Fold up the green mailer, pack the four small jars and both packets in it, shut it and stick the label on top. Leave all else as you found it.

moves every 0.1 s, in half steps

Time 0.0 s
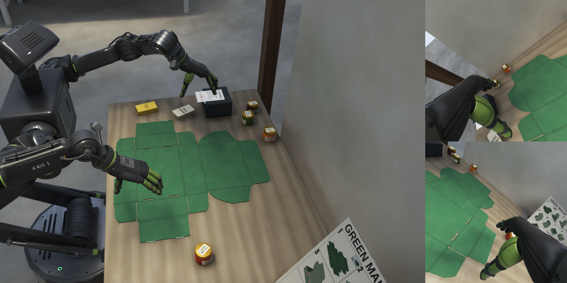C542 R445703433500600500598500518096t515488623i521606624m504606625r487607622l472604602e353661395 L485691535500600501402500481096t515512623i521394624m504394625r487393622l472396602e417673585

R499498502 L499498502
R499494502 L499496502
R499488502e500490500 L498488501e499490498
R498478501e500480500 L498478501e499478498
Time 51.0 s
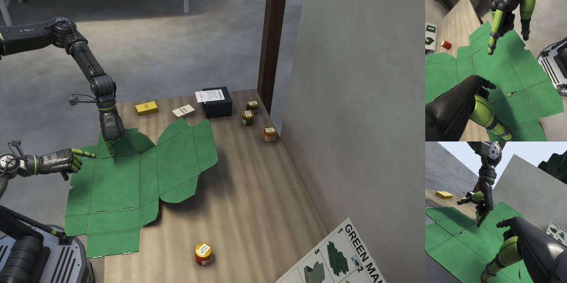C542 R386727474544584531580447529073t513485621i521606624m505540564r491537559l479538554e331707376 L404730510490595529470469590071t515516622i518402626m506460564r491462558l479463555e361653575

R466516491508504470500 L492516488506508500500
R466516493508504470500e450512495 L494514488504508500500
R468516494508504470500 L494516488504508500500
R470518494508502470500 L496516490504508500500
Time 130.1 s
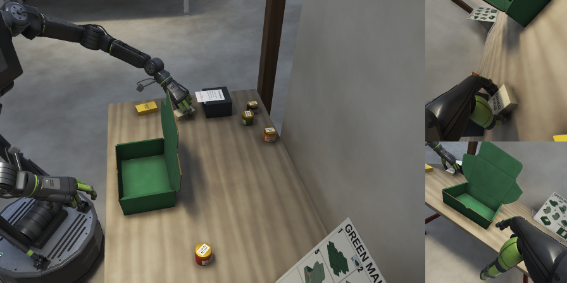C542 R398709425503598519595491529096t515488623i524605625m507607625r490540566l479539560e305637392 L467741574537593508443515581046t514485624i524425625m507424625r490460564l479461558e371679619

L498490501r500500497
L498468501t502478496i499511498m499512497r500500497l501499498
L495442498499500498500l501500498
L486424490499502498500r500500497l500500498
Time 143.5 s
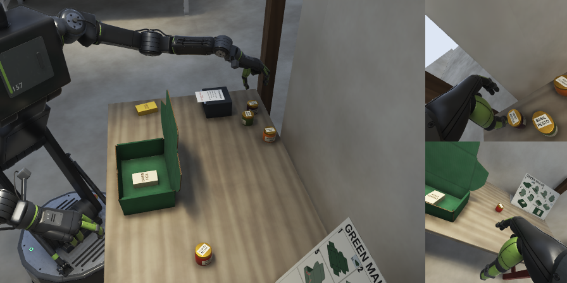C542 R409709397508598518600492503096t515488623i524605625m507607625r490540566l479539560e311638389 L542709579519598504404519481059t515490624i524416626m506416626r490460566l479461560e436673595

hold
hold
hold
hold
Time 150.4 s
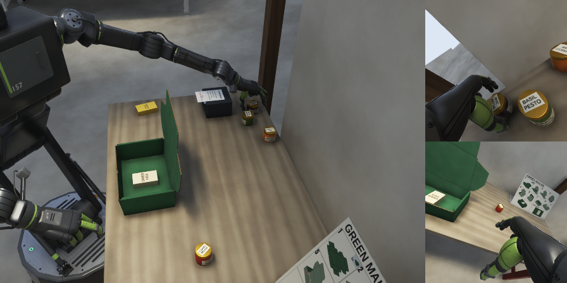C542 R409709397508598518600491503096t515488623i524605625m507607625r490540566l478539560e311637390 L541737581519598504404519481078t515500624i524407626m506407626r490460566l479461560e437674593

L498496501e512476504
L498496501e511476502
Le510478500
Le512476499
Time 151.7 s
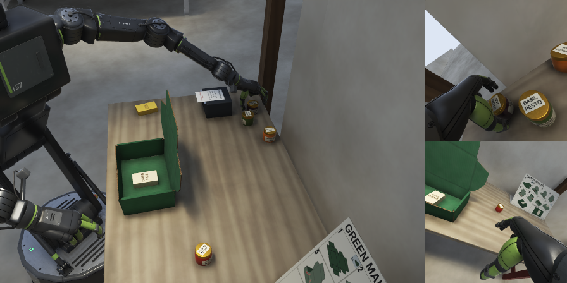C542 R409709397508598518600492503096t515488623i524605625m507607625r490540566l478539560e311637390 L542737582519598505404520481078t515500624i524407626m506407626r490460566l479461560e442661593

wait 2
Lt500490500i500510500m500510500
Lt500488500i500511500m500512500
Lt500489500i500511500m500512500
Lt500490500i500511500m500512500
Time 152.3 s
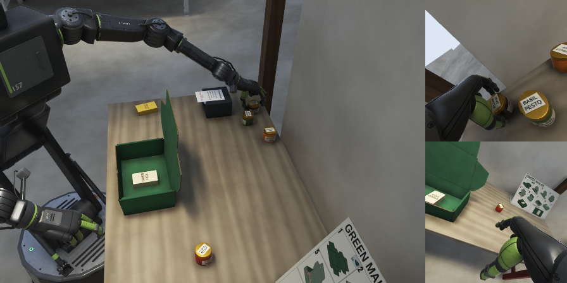C542 R409709397508598518600492503096t515488623i524605625m507607625r490540566l479539560e311637390 L541737582519598505404520481055t515489625i524419626m506420626r490460566l479461560e442661593

Lt500504500i500512500m500511500
Lt500499500i499500500m500500499
Lt501491499i499499499m500500498r500500497l500500498
Lt502476496i499506498m500506497l500500497
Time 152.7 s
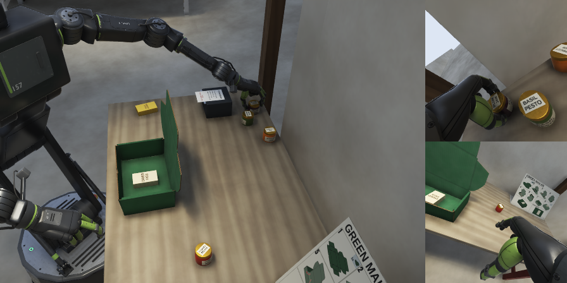C542 R409709397508598518600492503096t515488623i524605625m507607625r490540566l478539560e311637390 L541737582519598505404520481046t515484624i523423625m506424625r490460565l479461559e442661593

L497484499t502476495i499511498m499511497r500500497l501500497
L497460499t501480496i499512498m499513497r500500497l501499497
L495434493i499513498r500500497
L491416480500502500500t500480496i499512498r500500497l500500498
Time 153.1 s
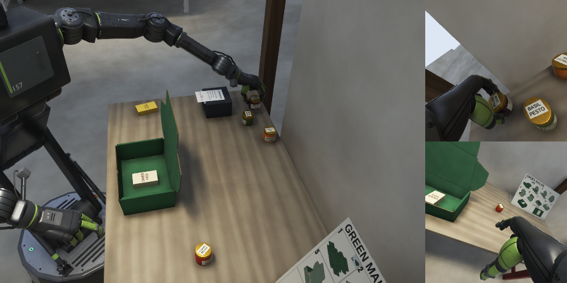C542 R409709397508598518600492503096t515488623i524605625m507607625r490540566l479539560e311637390 L541728581519598505404520481043t516483624i523425625m506426624r490460561l479460555e441657597

L485408464500504500500t500479496r500500497l500500498
L481410447500504500500
L478418435500504500500i499510499r500499497l500499498
L476424426500504500500
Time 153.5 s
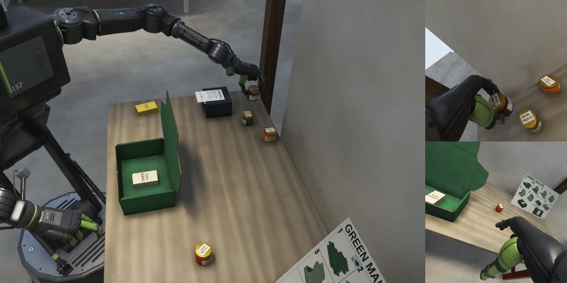C542 R409709397508598518600492503096t515488623i524605625m507607625r490540566l479539560e311637390 L538711571520598504403520483043t515484624i523425625m506426625r491460558l479460553e440650602

L474430423500504500500e509478492
L472434420498504501500r499499499l500499499
L471438418498504501500
L471442415500504500500
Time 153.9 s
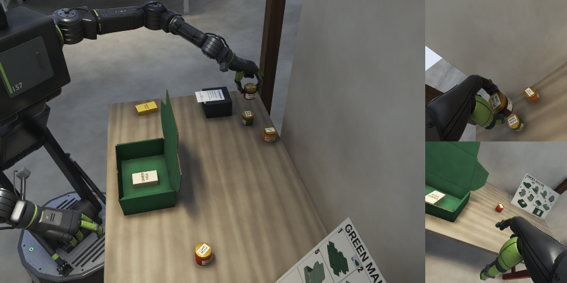C542 R409709397508598518600492503096t515488623i524605625m507607625r490540566l479539560e311638390 L532696551520598503403520486043t515484624i523425626m506426625r490458557l478459552e442647599

L470444414500504500500r500499499l500499499
L469448412500504500500
L469448412
L466450412500502500500e522482451
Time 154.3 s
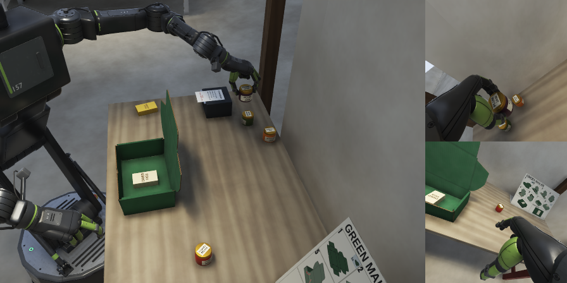C542 R409709397508598518600492503096t515488623i524605625m507607625r490540566l478539560e311638390 L526685532520598503403520488043t515484624i523425626m506426625r490458556l478458551e446645591

L465452410499504498500
L465456410
L462462409500502500500
L462462409500502500500
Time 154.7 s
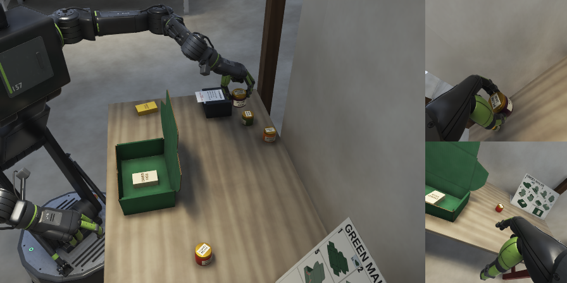C542 R409709397508598518600492503096t515488623i524605625m507607625r490540566l479539560e311637390 L519677511521598502403521490043t515484624i523425626m506426625r490458556l478458551e450642579

L462464409
L462466409499502498500e513484426
L460468409e507482425
L458470410501502497500e504486420
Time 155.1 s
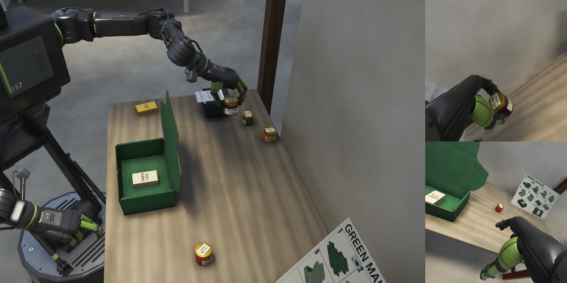C542 R409709397508598518600491503096t515488623i524605625m507607625r490540566l479539560e311637390 L511670491522598501403522491043t515484624i523425626m506426625r490458556l478458551e453639564

Re504500499 L455474409501504497500e498486419
L455476409e494486420
L452480412499502498500e489488420
L448482412499504496500
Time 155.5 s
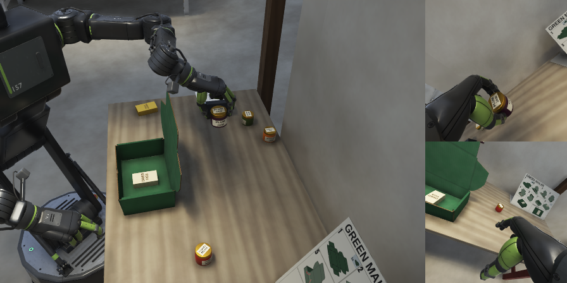C542 R409709397508598518600491503096t515488623i524605625m507607625r490540566l478539560e311637390 L501666471524597501403524493043t515484624i523425626m506426625r490458556l478458551e452636546

L444492415499504496500
L444492415498504494500
L439498418500506493500
L430510429503508493500e473498436
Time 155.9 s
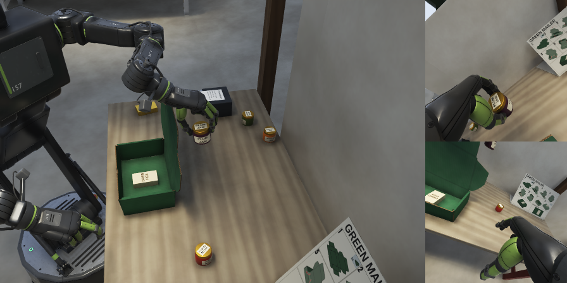C542 R409709396508598518600491503096t515488623i524605625m507607625r490540566l478539560e311637390 L488666452528596500404528497043t515484624i523425626m506426625r490458556l478458551e447636530

L422524439504510492500
L420532450508512490500
L419542463510514490500
L418552479512514489500
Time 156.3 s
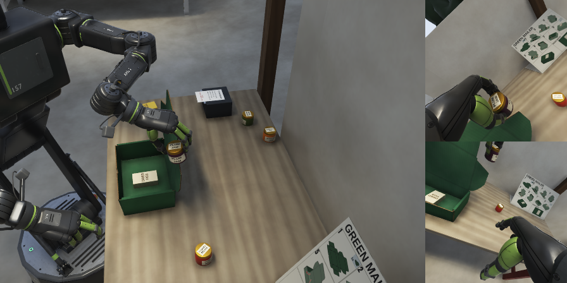C542 R409709396508598518600491503096t515488623i524605625m507607625r490540566l479539560e311637390 L471674441535594503407535508043t515484624i523425626m506426625r490458556l478458551e442638519

L424564499512516492500
L439574520506518498500e506538513
L452580535500518507500e518540536
L460582544496518512500e521544549
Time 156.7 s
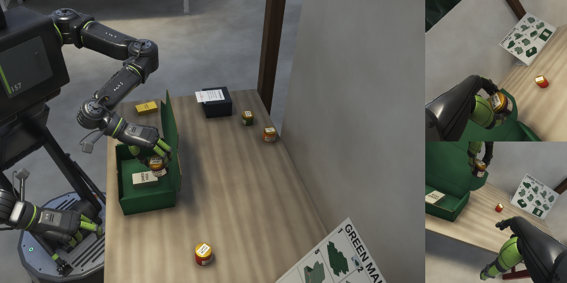C542 R409709396508598518600491503096t515488623i524605625m507607625r490540566l479539560e311637390 L458691445535594501409534522043t515484624i523425626m506426625r490458556l478458551e443646521

L467584547497520514500e522544557
L474582551497522517500e522544567
L481578554496520519500e518540570
L485570549495518518500e515532568
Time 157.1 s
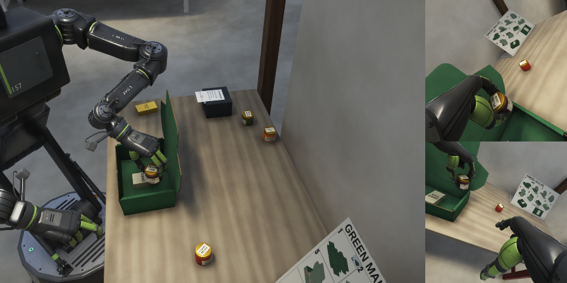C542 R409709397508598518600491503096t515488623i524605625m507607625r490540566l478539560e311637390 L452709456523597494409523535043t515484624i523425626m506426625r490458556l478458551e448656536

L490552536496514512500
L496524519
L497504507499502503500
hold
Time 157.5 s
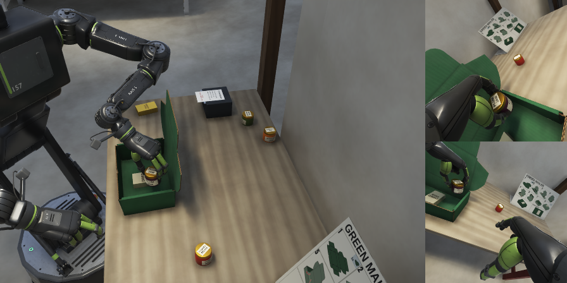C542 R409709396508598518600491503096t515488623i524605625m507607625r490540566l479539560e311637390 L451715459518598492410520540043t515484624i523425626m506426625r490458556l478458551e449659543

Lt500478496i499511498m501510498r500499500
hold
hold
L502496503
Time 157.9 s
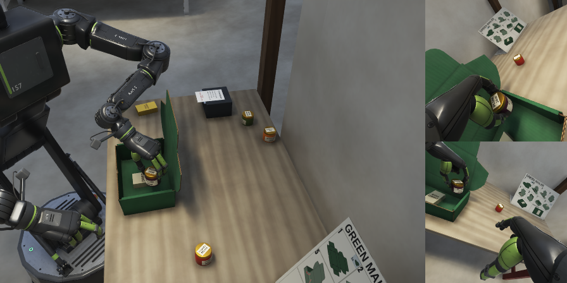C542 R409709396508598518600491503096t515488623i524605625m507607625r490540566l479539560e311637390 L451715459518598492410520540043t514484624i523425626m507426625r490457556l478458551e449659543

L503496505
hold
L499498503
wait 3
Lt503478496m499511497
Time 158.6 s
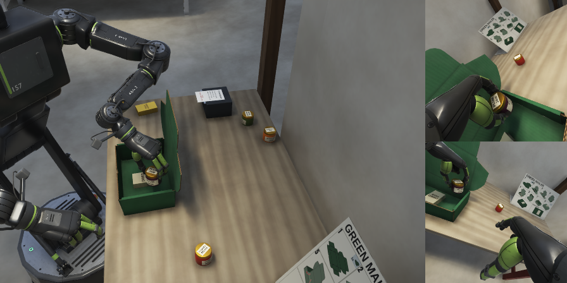C542 R409709396508598518600491503096t515488623i524605625m507607625r490540566l479539560e311637390 L451715459518598492410520540043t514484624i523425626m507426625r490457556l478458551e449659543

hold
hold
L503538505502500499500
L506578508
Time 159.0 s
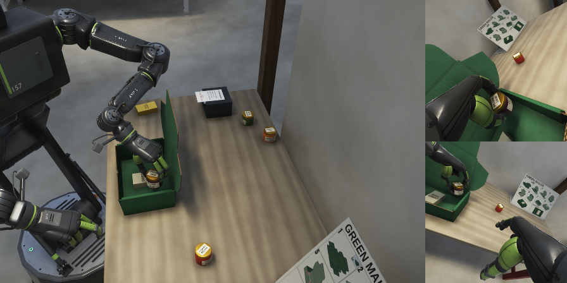C542 R409709396508598518600491503096t515488623i524605625m507607625r490540566l478539560e311637390 L452721459518598493410520540043t515484624i523425626m506426625r490457556l478458551e448661543

L504584509e487538499
L502566506e489528495
L499548503e489524495
L497534502e492520498
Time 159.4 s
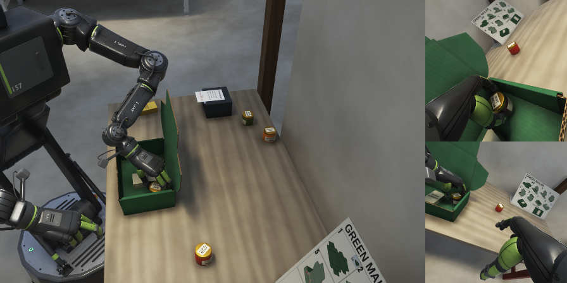C542 R409709396508598518600491503096t515488623i524605625m507607625r490540566l479539560e311637390 L452735460518598493410520540043t515484624i523425626m506426625r490457556l478458551e446668543

L499516503e495510496
Le499502498
hold
L499498503
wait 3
L497498502
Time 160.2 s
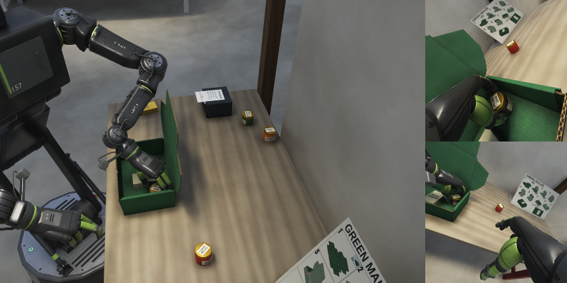C542 R409709396508598518600491503096t515488623i524605625m507607625r490540566l479539560e311637390 L452736460518598493410520540043t515484624i523425626m506426625r490457556l478458551e445669543

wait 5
L499500503t500483497i499509498m500509497
Lt500493499i500503499m500503499
Lt500501500i500499500m500499500
Lt500503500i500497500m500497500
Lt500505500i500495500m500495500
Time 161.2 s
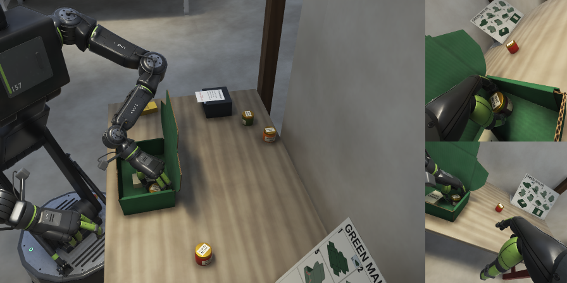C542 R409709396508598518600491503096t515488623i524605625m507607625r490540566l479539560e311637390 L452736460518598493410520540047t515486624i523423625m506424625r490457556l478458551e445669542

Lt500507500i500491500m500490500r500500503l500501501
Lt500504500i500494500m500493500r500503506l501502505
Lr500501504l500502504
L501494502r500502506l501502506
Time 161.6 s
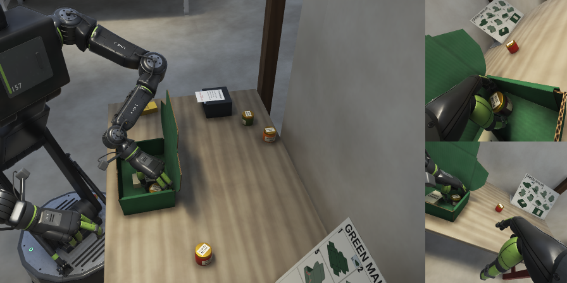C542 R409709396508598518600491503096t515488623i524605625m507607625r490540566l479539560e311637390 L452737460518598493410520540060t515491624i523416625m506416625r490459561l478460554e445670542

L499474503t500499500r500501505
L499448503r500502503l501500504
L498422504499500498500r500500502l500500502e514462503
L493406507499500496500e517452503
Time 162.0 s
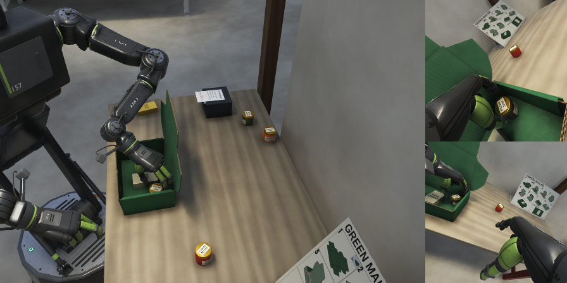C542 R409709397508598518600491503096t515488623i524605625m507607625r490540566l478539560e311637390 L452727460519598493410520540059t515490624i523416625m506416625r490460565l479461559e447665543

L487400516502500492500e516450502
L480402524503502486500
L480402531504500485500
L483402536503496486500
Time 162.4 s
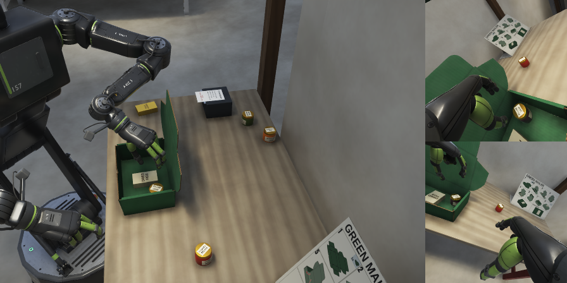C542 R409709396508598518600491503096t515488623i524605625m507607625r490540566l479539560e311637390 L449705464528596494413528540059t515490624i523416625m506416625r490460566l479461559e450655545

L487404541502492489500e508454504
L490406546502490489500e507446503
L494408552502488489500e508446512
L500414560502488489500e506436520
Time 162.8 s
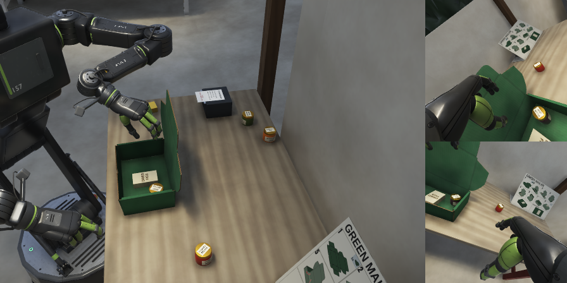C542 R409709396508598518600492503096t515488623i524605625m507607625r490540566l478539560e311638390 L447685474536593497413535535059t515490624i523416625m506416625r490460566l479461559e452644547

Re504498499 L506418566502488489500e501410530
L514424570503486491500e495394539
L521438580504482495500e489404556
L529442585503480501500e486424572
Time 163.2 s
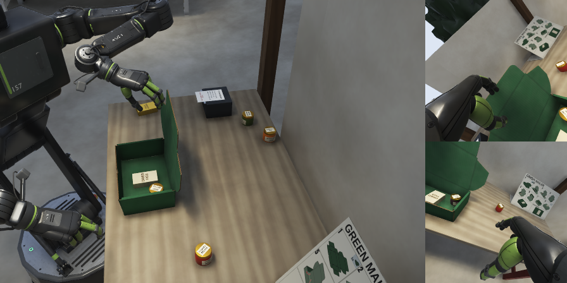C542 R409709396508598518600491503096t515488623i524605625m507607625r490540566l478539560e311637390 L450668489543590502413541526059t515490624i523416625m506416625r490460566l479461559e451624556

L541464588501480509500e488468593
L554486589501482516500e488500610
L561504586498482516500e485518609
L564514583498484511500e480528598
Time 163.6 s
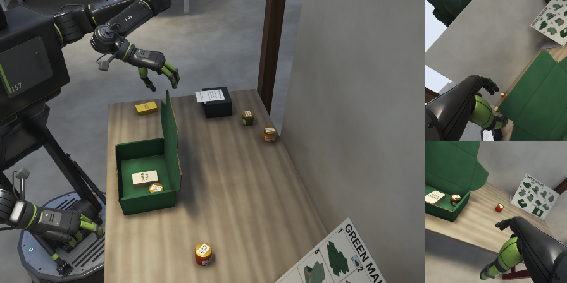C542 R409709397508598518600491503096t515488623i524605625m507607625r490540566l479539560e311637390 L461665508533594508406532513059t515490624i523416625m506416625r490460566l479461559e448621579

L566522579497486509500e474532590
L567528573496486508500
L569536566496488505500
L572544562498490504500
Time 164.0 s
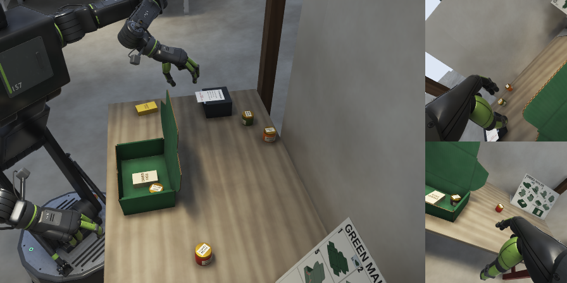C542 R409709397508598518600491503096t515488623i524605625m507607625r490540566l478539560e311637390 L475671524527596509404526503059t515490624i523416625m506416625r490460566l479461559e442629597

L572546560497490502500
L570548556497490502500
L569550552497490502500
L573552550498490501500
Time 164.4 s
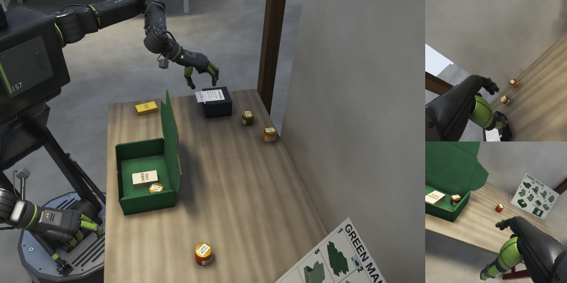C542 R409709397508598518600491503096t515488623i524605625m507607625r490540566l478539560e311637390 L489681535523597509403524496059t515490624i523416625m506416625r490460566l479461559e438635606

L573554547498492501500e496510505
L572556545497492502500e500504500
L572554545496494501500
L571556544494494499500
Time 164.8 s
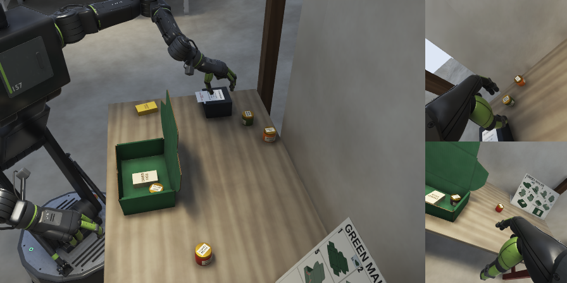C542 R409709397508598518600491503096t515488623i524605625m507607625r490540566l479539560e311637390 L507696547520598509403521489059t515490624i523416625m506416625r490460566l479461559e437637607

L571556541494494499500
L570556539494494499500
L570558539496494498500
L571558536496496498500
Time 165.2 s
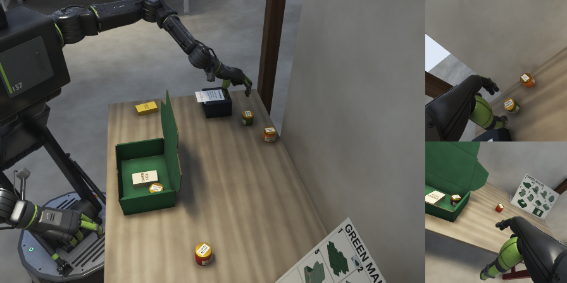C542 R409709397508598518600491503096t515488623i524605625m507607625r490540566l479539560e311637390 L523709557520598507403520484059t515490624i523416625m506416625r490460566l479461559e440641603

L564552534496496501500
L554544529497496499500
L532524515
L510506500499498498500
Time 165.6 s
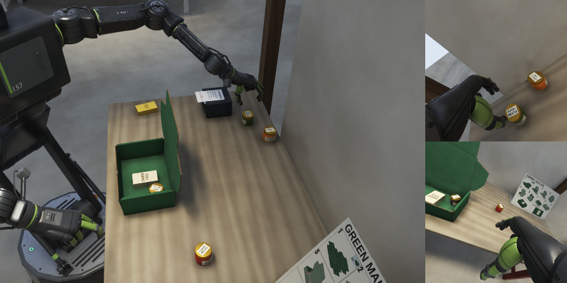C542 R409709397508598518600492503096t515488623i524605625m507607625r490540566l479539560e311637390 L535719564519598505404520482059t515490624i523416625m506416625r490460566l479461560e444645596

Le505494489
L497496495499500498500
L498496497
hold
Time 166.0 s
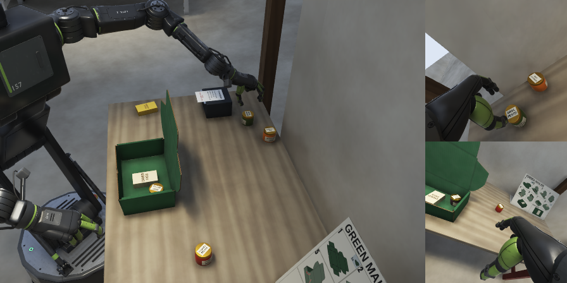C542 R409709397508598518600491503096t515488623i524605625m507607625r490540566l479539560e311637389 L535719563520598505404520481059t515490624i523416625m506416625r490460566l479461560e444644595

hold
L495534496
L493570493
L494574495
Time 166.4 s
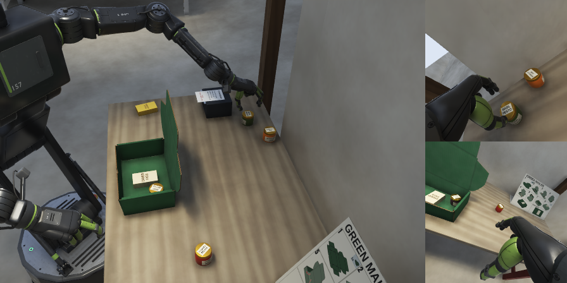C542 R409709397508598518600491503096t515488623i524605625m507607625r490540566l479539560e311637389 L535727562519598505404520481059t515490624i523416625m506416625r490460566l479461559e445648593

L496556498
L497540499
L496528501
L497514499
